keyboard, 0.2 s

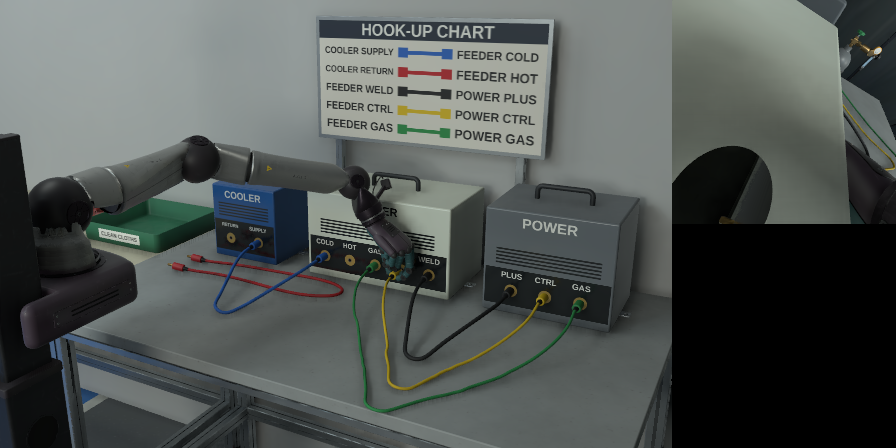R 128 665 1670, -3 98 21, 82 14 -55, 14, tips 15 31 124, 23 60 125, 6 60 125, -10 43 56, -22 41 51. Base. Camera 1547, -1 31 95, 100 2 0

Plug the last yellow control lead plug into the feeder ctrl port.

> d2 f1 w3 x14
